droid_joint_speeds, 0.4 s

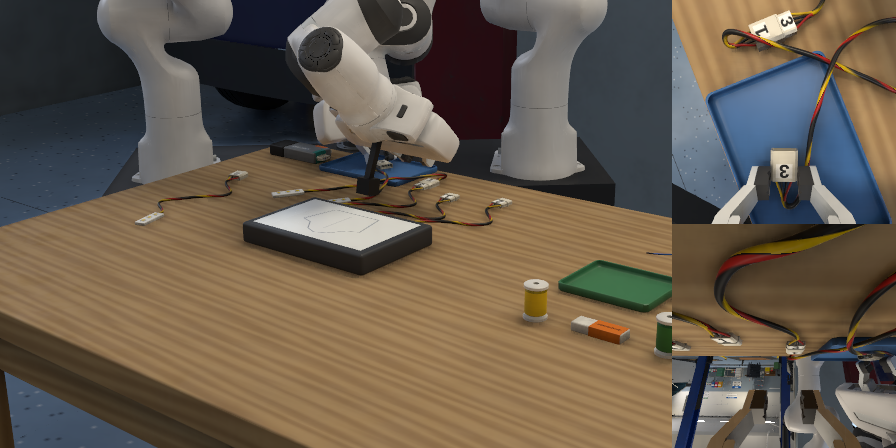R joints 15 41 22 89 32 68 58, 552 92 62, -53 49 -70, -67 -74 -1, 28. L joints 41 7 6 144 -51 33 118, 398 41 24, 37 20 -91, 46 -89 -1, 22. Camera 2221 7 520, -95 -2 -32, -1 100 -3

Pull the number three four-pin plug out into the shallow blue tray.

[-0.01, -0.06, 0.00, 0.09, -0.01, 0.00, -0.04, 0.65, -0.02, 0.00, 0.01, 0.00, -0.01, 0.00, 0.00, 0.53]
